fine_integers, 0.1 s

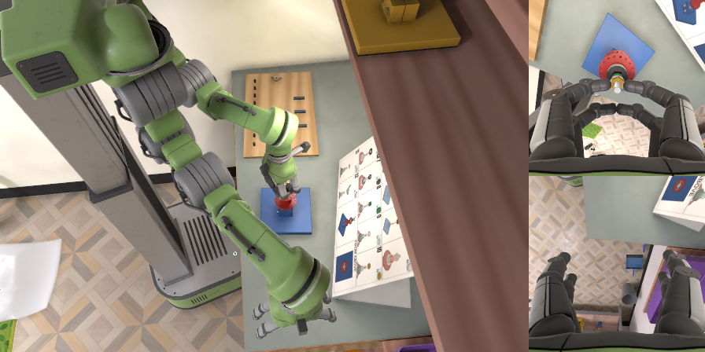R 192 -622 262, 0 0 -100, 98 -18 0, 126, tips 18 -74 147, 18 74 147, -18 74 147, -18 -74 147. L 306 -282 170, 0 0 -100, 15 -99 0, 14, tips 18 15 131, 18 -15 132, -18 -7 128, -18 7 128. Base. Camera 110 -768 1062, 16 51 -85, 92 -38 -5
19166,-62248,26234,-24145,-20034,20,12610,1842,-7384,14667,1842,7366,14673,-1842,7367,14672,-1842,-7367,14673,30618,-28225,16952,31311,2428,-11,1444,1811,1527,13084,1843,-1518,13193,-1842,-718,12826,-1842,709,12795,0,0,0

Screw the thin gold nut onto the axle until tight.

19165,-62247,26236,-24151,-20039,12,12610,1842,-7381,14669,1842,7362,14674,-1843,7362,14674,-1842,-7362,14674,30935,-28947,16974,30171,8756,-16,2117,1811,2027,13084,1842,-2018,13093,-1842,-1418,12826,-1842,1409,12795,7,1,3
